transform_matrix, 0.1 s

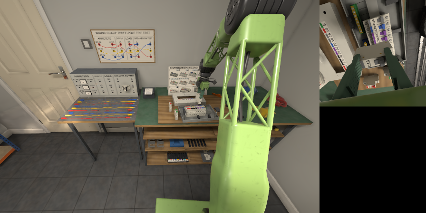R 821 -75 184, 0 0 -100, -99 -14 0, 44. Base. Head 3 38. Camera 26 200 694, 78 4 -62, 6 -100 0
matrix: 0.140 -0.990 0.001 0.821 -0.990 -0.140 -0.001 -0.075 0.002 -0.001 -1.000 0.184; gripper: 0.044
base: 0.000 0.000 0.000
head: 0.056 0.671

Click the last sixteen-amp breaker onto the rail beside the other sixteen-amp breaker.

matrix: 0.148 -0.989 0.001 0.816 -0.989 -0.148 -0.001 -0.127 0.002 -0.001 -1.000 0.171; gripper: 0.029
